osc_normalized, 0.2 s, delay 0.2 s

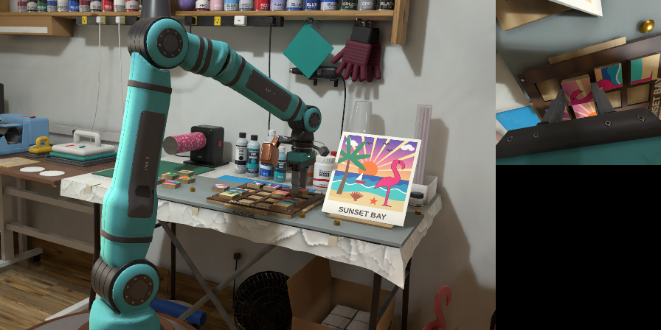R 655 20 67, 0 1 -100, -92 -39 0, 47. Camera -438 -1140 440, 60 78 -19, 80 -60 5

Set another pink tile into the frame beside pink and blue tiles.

[0.000, 0.000, 0.000, 0.006, 0.002, 0.007, 0.31]
